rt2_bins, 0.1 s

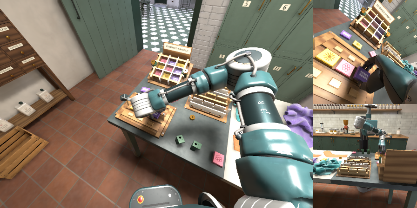R 475 -37 54, 2 -2 -100, 84 -55 3, 37, tips 15 20 124, 23 72 125, 6 72 125, -10 40 63, -20 36 58. Base. Camera 129 -10 559, 62 -6 -78, -10 -99 0

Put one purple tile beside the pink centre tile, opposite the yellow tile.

0 128 128 127 128 129 129 195 128 128 128 128 128 128 128 128 128 128 128 128 128 128 128 128 128 128
